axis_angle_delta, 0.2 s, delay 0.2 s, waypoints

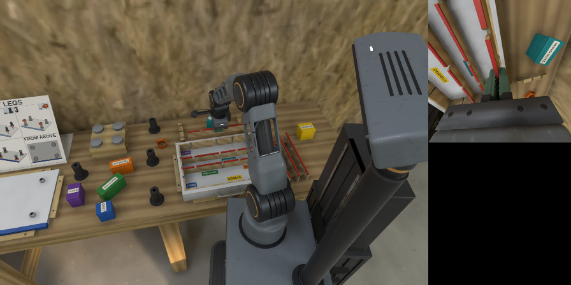R 227 -425 126, 4 -14 -99, 25 -96 15, 4. Base. Camera 192 444 957, 4 -69 -73, -100 -5 -1

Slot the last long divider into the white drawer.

position: 0.3 10.1 -0.3; rotation: 0.36 0.93 0.05 0.6; gripper: 0.0
base: 0.0 0.0 0.0
